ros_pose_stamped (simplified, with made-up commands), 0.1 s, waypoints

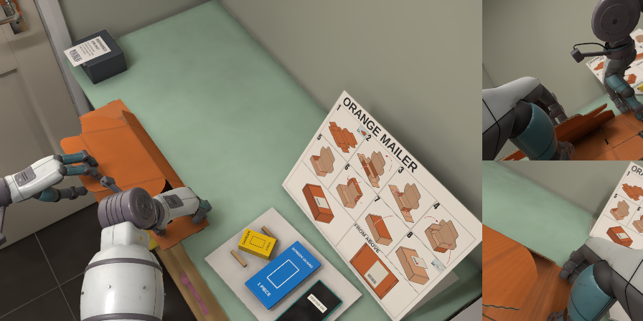R 604 -166 825, 1 12 -99, 97 -23 -2, 62, tips 22 16 153, 30 99 155, 6 99 154. L 504 21 910, 67 -16 -73, -71 17 -69, 35, tips 21 -31 153, 30 -86 154, 6 -86 154. Base. Camera 259 -704 1932, 42 40 -81, 69 -73 0
right_pose: {position: {x: 0.6036, y: -0.1663, z: 0.8252}, orientation: {x: -0.784, y: -0.618, z: -0.041, w: 0.043}}
right_gripper: {position: 0.0623}
right_thumb: {thumb_x: 0.0219, thumb_y: 0.0165, thumb_z: 0.1530}
right_index: {index_x: 0.0296, index_y: 0.0991, index_z: 0.1546}
right_middle: {middle_x: 0.0057, middle_y: 0.0994, middle_z: 0.1540}
left_pose: {position: {x: 0.5039, y: 0.0207, z: 0.9103}, orientation: {x: -0.574, y: 0.731, z: -0.291, w: 0.227}}
left_gripper: {position: 0.0349}
left_thumb: {thumb_x: 0.0214, thumb_y: -0.0307, thumb_z: 0.1532}
left_index: {index_x: 0.0298, index_y: -0.0863, index_z: 0.1543}
left_middle: {middle_x: 0.0055, middle_y: -0.0857, middle_z: 0.1542}
base: {forward: 0.0000, left: 0.0000, turn_left: 0.000}

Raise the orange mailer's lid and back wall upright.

right_pose: {position: {x: 0.6027, y: -0.1671, z: 0.8097}, orientation: {x: -0.783, y: -0.618, z: -0.032, w: 0.062}}
right_gripper: {position: 0.0696}
right_thumb: {thumb_x: 0.0214, thumb_y: 0.0156, thumb_z: 0.1538}
right_index: {index_x: 0.0295, index_y: 0.0987, index_z: 0.1547}
right_middle: {middle_x: 0.0047, middle_y: 0.1124, middle_z: 0.1581}
left_pose: {position: {x: 0.4906, y: 0.0261, z: 0.9119}, orientation: {x: -0.574, y: 0.732, z: -0.290, w: 0.226}}
left_gripper: {position: 0.0324}
left_thumb: {thumb_x: 0.0214, thumb_y: -0.0296, thumb_z: 0.1531}
left_index: {index_x: 0.0298, index_y: -0.0834, index_z: 0.1543}
left_middle: {middle_x: 0.0057, middle_y: -0.0847, middle_z: 0.1540}
base: {forward: 0.0000, left: -0.0003, turn_left: 0.000}
